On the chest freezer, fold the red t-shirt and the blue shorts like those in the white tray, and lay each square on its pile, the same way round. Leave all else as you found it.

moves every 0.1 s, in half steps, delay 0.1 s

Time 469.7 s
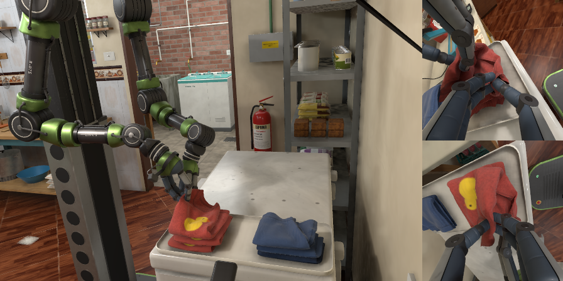C518 R470615479529596500417525550000t500490646i512505648m488506647e355551501 L469625492490565425436554555000t500508646i512496647m488497648e434557590

L509498498502470536500
L509498498502472536500
L508500500502472536500
L509500498502472536500
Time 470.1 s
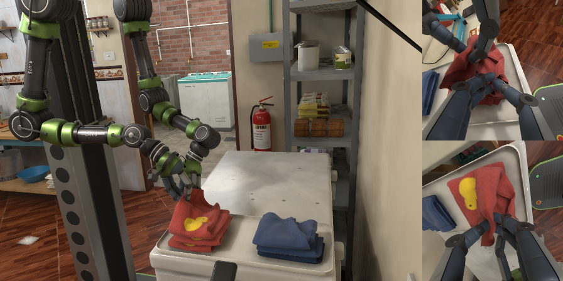C518 R470615479529596500417525550000t500490646i512505648m488506647e355551501 L471625492489564424418538543000t500508646i512496647m488497648e436557589

L509500498502470536500
L509500498505470535500
L509502498505470535500
L508502500502472536500
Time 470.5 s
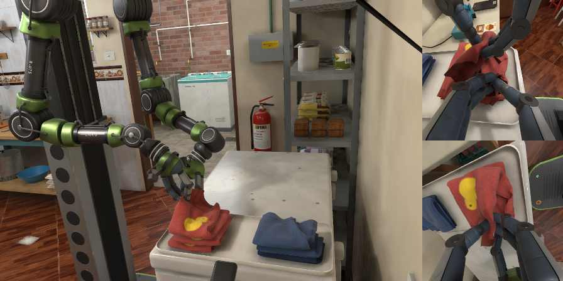C518 R470615479529596500417525550000t500490646i512505648m488506647e355551501 L472625491489563423406519529000t500508646i512496647m488497648e438557587

L508504500502470536500
L508502500502470536500
L507504498502470536500
R498498501 L507504498503472534500
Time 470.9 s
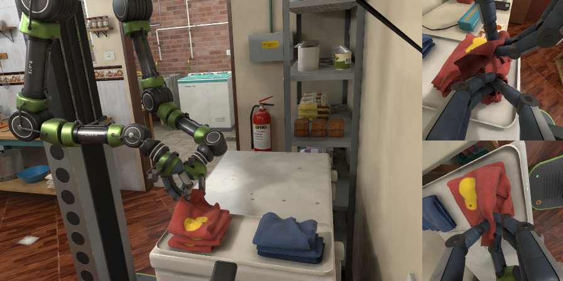C518 R470615479529596500417525550000t500490646i512505648m488506647e355551501 L474626491489563423401499513000t500508646i512496647m488497648e440556586

L506504500502474532500
L504504499503476528500
L504504501502480523500
L502504501501484519500
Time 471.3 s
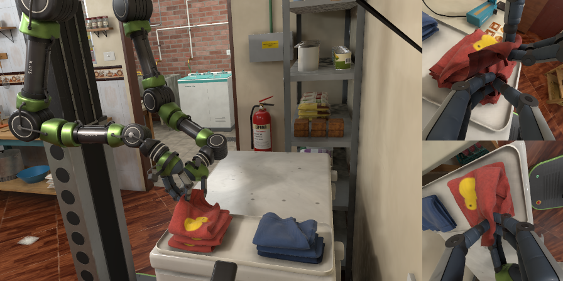C518 R470615479529596500417525550000t500490646i512505648m488506647e355551501 L475627490489562422402482499000t500508646i512496647m488497648e442556586

L502502501500488515500
L500502500501492511500
hold
L499500502
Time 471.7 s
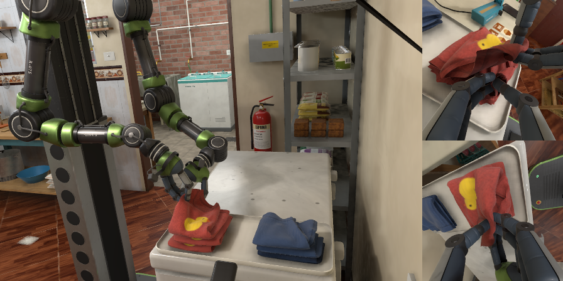C518 R470614479529596500417525550000t500490646i512505648m488506647e355551501 L476627490489562422404474492000t500508646i512496647m488497648e442556586

hold
hold
L499498504499498502500
L501498504
L502500507500494506500
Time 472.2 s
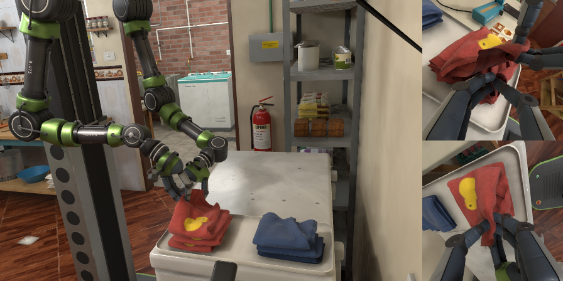C518 R470614479529596500417525550000t500490646i512505648m488506647e355551501 L476628491489562422404473491000t500508646i512496647m488497648e442556586

L504500507502492509500
L506500510501490511500
L507500510501490513500
L507500512501490513500
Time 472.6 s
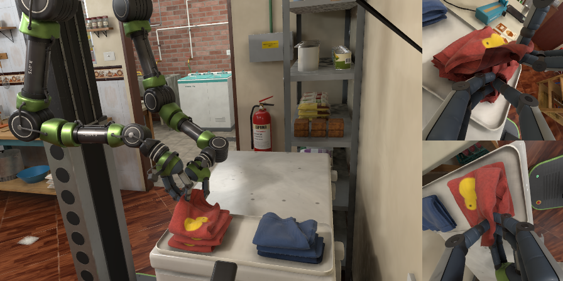C518 R470614479529596500417525550000t500490646i512505648m488506647e355551501 L477628492490562422406468487000t500508646i512496647m488497648e442556586

L507500510503492513500
L506500510502492509500
L504500507502494507500
L501500504501496504500
